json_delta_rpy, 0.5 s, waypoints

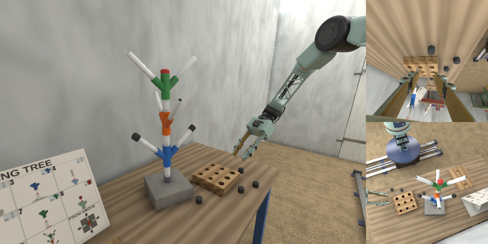R 830 -355 118, 20 76 -62, -96 26 1, 52. Camera 511 494 534, 63 -73 -27, -75 -66 1

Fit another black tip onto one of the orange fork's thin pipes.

{"arm": {"position": {"x": -11.2, "y": -22.8, "z": -57.1}, "rotation": {"roll": 3.0, "pitch": -1.2, "yaw": 0.3}}}
